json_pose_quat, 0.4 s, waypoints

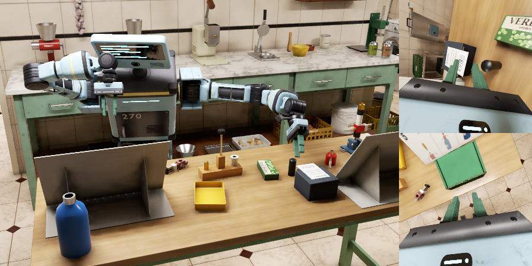R 454 -121 236, 42 -1 -91, -2 -100 0, 31. L 643 621 113, 77 -11 -62, -63 -13 -76, 31. Base. Camera 2081 55 826, -91 11 -39, 11 99 0
{"right": {"position": [0.454, -0.121, 0.236], "rotation": [0.004, 0.976, -0.008, 0.217], "gripper": 0.031}, "left": {"position": [0.643, 0.621, 0.113], "rotation": [0.245, -0.661, 0.612, -0.358], "gripper": 0.031}, "base": [0.000, 0.000, 0.000]}

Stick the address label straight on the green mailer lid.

{"left": {"position": [0.674, 0.637, 0.085]}}
